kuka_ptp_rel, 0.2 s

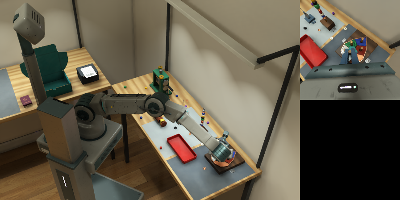R joints 79 67 -20 54 -119 -80 -122, 235 -658 102, 66 12 -74, 19 -98 0, 8. Torso joints 553. Base. Camera -909 -839 1417, 67 34 -66, 45 -89 0

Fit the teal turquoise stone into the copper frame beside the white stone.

PTP_REL {A1 0.62, A2 3.80, A3 0.06, A4 -4.45, A5 -0.55, A6 -1.44, A7 -0.51}
GRIP(0.1)
